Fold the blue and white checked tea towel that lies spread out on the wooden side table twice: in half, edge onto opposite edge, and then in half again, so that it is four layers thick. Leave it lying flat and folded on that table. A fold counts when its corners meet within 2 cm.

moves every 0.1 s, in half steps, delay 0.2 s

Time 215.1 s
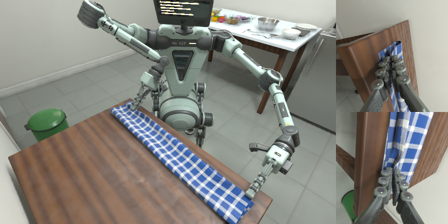C540 R461638424449569450450428451002e421549457 L563638322432531434478405478002e618614447

R508484507 L500486500494500507500
R508482507501500497500 L498486501494500507500
R505478506503500497500 L497486499494500505500
R502478505e486496513 L499484498492500506500
R502478504502500499500 L499488498494500507500
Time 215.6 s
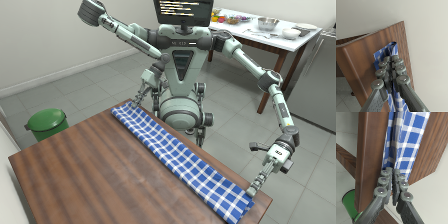C540 R462635426449570450450428451002e421547459 L563636322431527433481404481002e619615448

R501480502504500498500 L497490499496500506500
R500482500 L497490499495500504500
R500484500501502497500 L499492498
L500498500499500503500
R500498500500500500500
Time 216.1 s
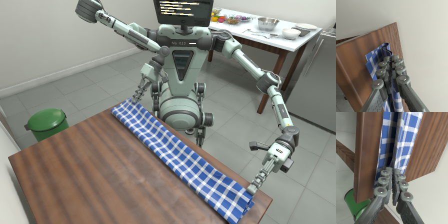C540 R462629427451572452449431449002e418545463 L562632322430519432486402487002e618618448

L500500500
hold
hold
hold
hold
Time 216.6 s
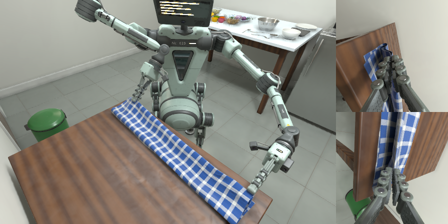C540 R462628427451573452448432449002e417544464 L562631322429518432487402487002e618618448

hold
R495498494503500503500 L497500499
R489496490505500506500 L495502498
R485498487509500511500
R485500487511500515500 L497500499
R490506487508500518500e524504476 L499504498499500498500
R493514490506498519500e518530461 L499508498501500497500
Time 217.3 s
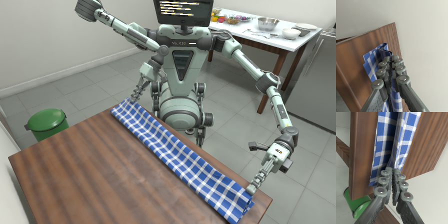C540 R460627425448573455451432446002e417544463 L561631322429518432487402487002e617618448

R498520495507498515500e507542462 L500510500505500496500
R499520498503500507500e503536472 L501510502505500496500
R503518501e502528479 L503510503505500496500
R505518502e500526485 L505512502505500496500
R506518504e500524487 L505512502504500494500
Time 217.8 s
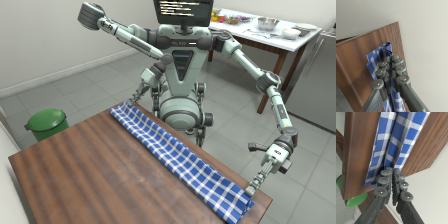C540 R459630423439568460460430441002e421551455 L561633322430521432485402485002e617617447

R506516504e499522487 L505510502505500496500
R506514504499498498500 L503508501505500496500
R504514505496498495500 L503510501505500496500
R504512505493500494500 L503508501505500496500
R504508505495500494500 L503506501505500496500
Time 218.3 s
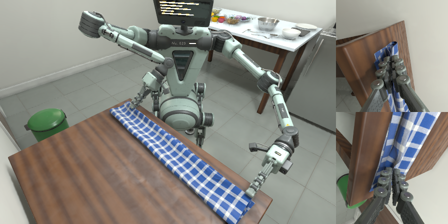C540 R460635424439568459460429441002e421557452 L562636322431527433480404481002e618615447

R503504503
hold
hold
R501494502497500499500
R504486505494500496500e503482507
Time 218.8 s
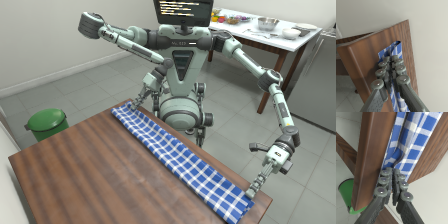C540 R461637425442569457458429444002e420558452 L563638322432531434478405478002e618614447

R505482506493500494500e504472514
R505482506493500494500e499474516
R506484508493502490500e489484518
R506484508494502487500e480492520
R505492506497500488500
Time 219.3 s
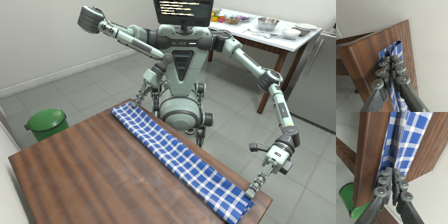C540 R462634426444569453455428447002e420553454 L563638322432531434478405478002e618614447

R504502505499500492500
R501512502
R500516500
R497518499
R497516497
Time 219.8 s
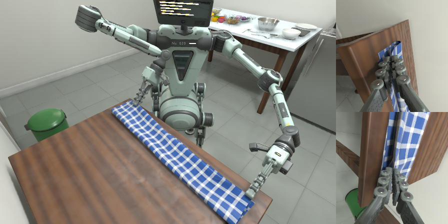C540 R463633427450572452449431450002e417553457 L563638322432531434478405478002e618614447

R497514497
R499512498
R499508498
hold
hold
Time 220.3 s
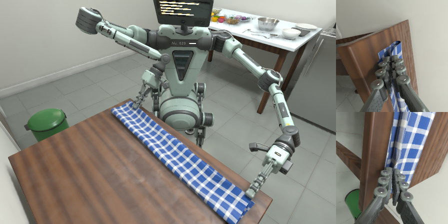C540 R463637427450572451449430450002e418554456 L563638322432531434478405478002e618614447

hold
R497494499500500500514
R496490495
R497492497
hold
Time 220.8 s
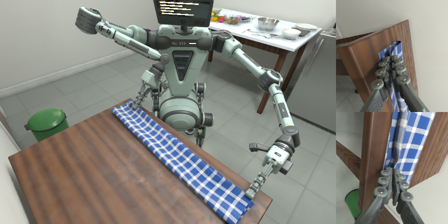C540 R462637426450572451449430450002e417554456 L563638322432531434478405478002e618614447

hold
R502500499
R506500504
R510500508501500497500e500504496
R510498513504500494500
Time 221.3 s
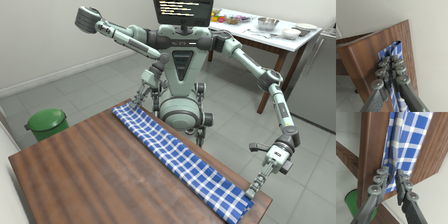C540 R462636426450572451449430450016e417554457 L563638322432531434478405478002e618614447

R509496516507500492500
R508490518511500491500
R505486520514500487503e471488533
R501482522517500484500
R497480523520500480504
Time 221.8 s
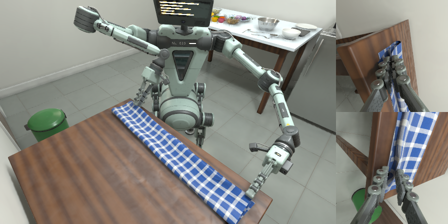C540 R465634430455578457444438445016e415554458 L563638322432531434478405478002e618614447

R491484524520500480500
R485488525518500481500e446514555
R480492524517500484500e451516555
R477494522514500487500
R475496518512500488500
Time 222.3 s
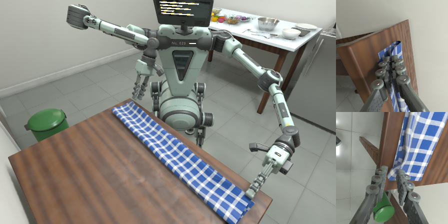C540 R463630437471591471435459436020e401555472 L563638322432531434478405478002e618614447

R476496515510500489500
R476496515511500491503
R478498514510500493500
R486500508505502496500
hold
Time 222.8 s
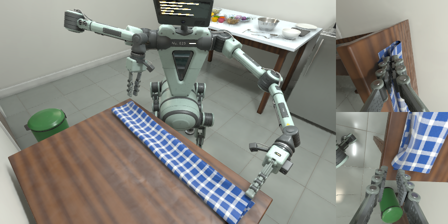C540 R456629442482597482431474432020e390563485 L563638322432531434478405478002e618614447

hold
hold
hold
hold
R502502490500500500503
R504506480499500503509
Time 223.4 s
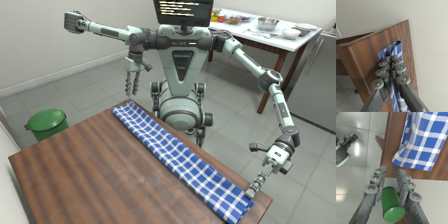C540 R455629443483597483430476432023e388565488 L563638322432531434478405478002e618614447

R507512477
R506516480498500501500
R502518486
R500518491
R500518496
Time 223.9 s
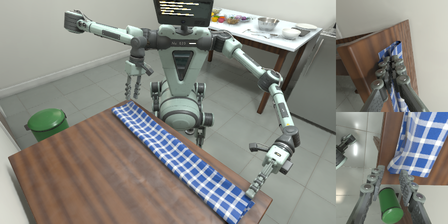C540 R456632438481597482431474433032e390563484 L563638322432531434478405478002e618614447

R499518498
R499514498
R499510498500500500494
R499506498
R499504498500500500488
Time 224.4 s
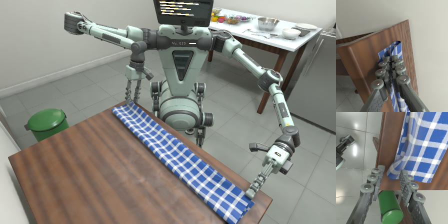C540 R456636437481597482431474433032e391564482 L563638322432531434478405478002e618614447

R497504499
R497502499500500500484
R499502498
R500504500500500500493
R501506502500500500493
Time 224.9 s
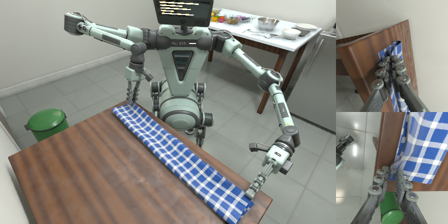C540 R456637436481597482431474433014e391565482 L563638322432531434478405478002e618614447

R501504502500500500495
R503502501
hold
hold
hold
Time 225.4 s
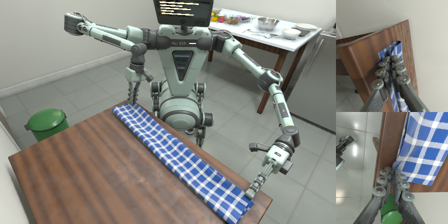C540 R456638436481597482431474433004e391565482 L563638322432531434478405478002e618614447

hold
hold
R497492499498500505500 L498492501496500502500
R495482498494500511500 L497486499492500506500
R495476498491498519500 L497482499491500509500
R492474497489498525500 L496482500493500508500
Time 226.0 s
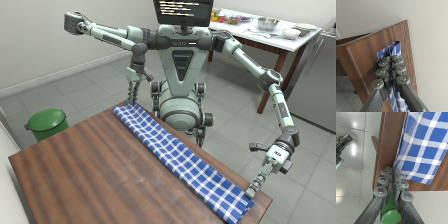C540 R456637436479596481431471433002e391564481 L563637322431529433479404480002e618614447

R489476496489498529500 L497484499494500507500
R488478497488498532500 L497486497494500507500
R487484495489496534500 L497490497
R489490494490496531500 L499492498
R493496499494498520500 L501496497498500501500
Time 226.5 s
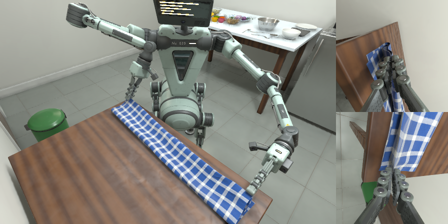C540 R453631435456585470444448436002e400554475 L562633322430520432485402486002e618617448

hold
hold
hold
hold
hold
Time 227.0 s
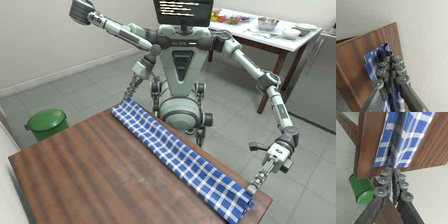C540 R452630435446577467451439437002e407549469 L562632322430519432486402487002e617618447

hold
R503506501493498508500e515502480 L502504499
R503512503487496515500 L504510498502498499500
R506516504489496518500 L504514498504498498500
R506516504491498519500 L504512500503500497500
R504518505495498518500e544522447 L504512500505500496500
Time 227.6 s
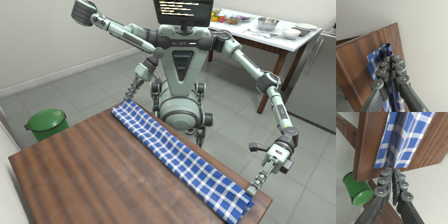C540 R452631435443573462456434440002e411549465 L562633321430520432486402486002e617618448

R506516504498496514500e521548451 L504510500506500495500
R505516502498498510500e510554460 L503508501506500493500
R506516504496500506500e506548469 L505510502506500493500
R504514505e502542479 L505512502506500493500
R503512503499500503500e499534483 L503508503505500496500
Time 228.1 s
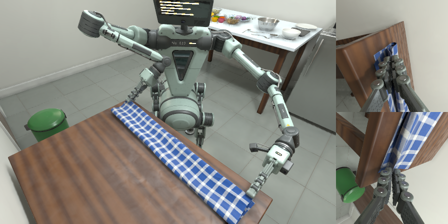C540 R454636436434561457468425443002e421556452 L563636322431526433481404482002e617616447

Re500518491
hold
L500500500
hold
hold
hold
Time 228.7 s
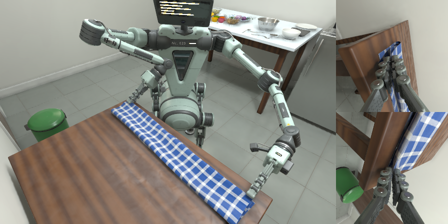C540 R455638437433560456469424443002e421563449 L563638322432531434478405479002e618614447

R497494499501498497512
R497488497e490480516
R499492498501500497500e498482510
hold
hold
L500500500502500499500
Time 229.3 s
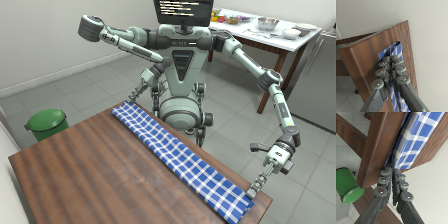C540 R454636436434561456468424443005e420560451 L564638322432531434478405479002e618614447

R504498505504500498500e503490503
R509498511506502495500e505480506 L500500500
R513496514508504490500e502472514
R513494514511504486500e494466525
R510486513514506483503e478462539
